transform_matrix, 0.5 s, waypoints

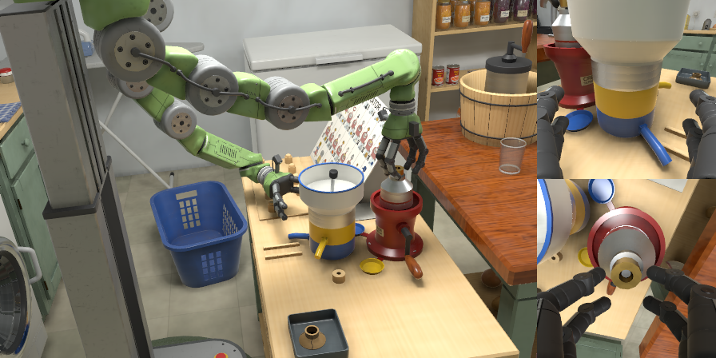R 663 -45 234, 2 -6 -100, 95 31 0, 43, tips 18 -29 147, 18 29 147, -18 26 146, -18 -26 146. L 437 91 101, 50 -86 -10, -87 -50 0, 126, tips 18 74 146, 18 -74 147, -18 -74 146, -18 74 147. Base. Camera 222 -1206 856, 8 88 -46, 99 -13 -7
right matrix: -0.314 0.949 0.017 0.663 0.947 0.315 -0.061 -0.045 -0.063 -0.003 -0.998 0.234; gripper: 0.043; thumb: 0.018 -0.029 0.147; index: 0.018 0.029 0.147; middle: -0.018 0.026 0.146; ring: -0.018 -0.026 0.146
left matrix: 0.052 -0.865 0.499 0.437 -0.090 -0.502 -0.860 0.091 0.995 -0.001 -0.104 0.101; gripper: 0.126; thumb: 0.018 0.074 0.146; index: 0.018 -0.074 0.147; middle: -0.018 -0.074 0.146; ring: -0.018 0.074 0.147
base: 0.000 0.000 0.000

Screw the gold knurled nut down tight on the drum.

right matrix: -0.994 0.086 0.061 0.675 0.085 0.996 -0.011 -0.030 -0.062 -0.006 -0.998 0.234; gripper: 0.042; middle: -0.018 0.028 0.147; ring: -0.018 -0.029 0.147
left index: 0.018 -0.074 0.146; ring: -0.018 0.074 0.146
